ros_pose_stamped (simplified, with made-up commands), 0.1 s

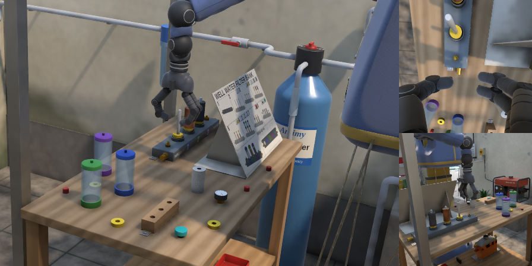R 763 -244 145, 0 0 -100, -100 -1 0, 46, tips 0 -35 159, 15 33 160, -15 34 160. Base. Camera -21 1427 798, 36 -87 -35, -91 -41 8
pose: {position: {x: 0.7626, y: -0.2437, z: 0.1450}, orientation: {x: 0.712, y: -0.702, z: 0.000, w: 0.001}}
gripper: {position: 0.0464}
thumb: {thumb_x: 0.0000, thumb_y: -0.0355, thumb_z: 0.1586}
index: {index_x: 0.0152, index_y: 0.0333, index_z: 0.1602}
middle: {middle_x: -0.0152, middle_y: 0.0336, middle_z: 0.1603}
base: {forward: 0.0000, left: 0.0000, turn_left: 0.000}

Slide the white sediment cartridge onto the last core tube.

pose: {position: {x: 0.7321, y: -0.1995, z: 0.1357}, orientation: {x: 0.713, y: -0.702, z: -0.003, w: 0.000}}
gripper: {position: 0.0466}
thumb: {thumb_x: 0.0000, thumb_y: -0.0358, thumb_z: 0.1586}
index: {index_x: 0.0152, index_y: 0.0339, index_z: 0.1601}
middle: {middle_x: -0.0152, middle_y: 0.0342, middle_z: 0.1602}
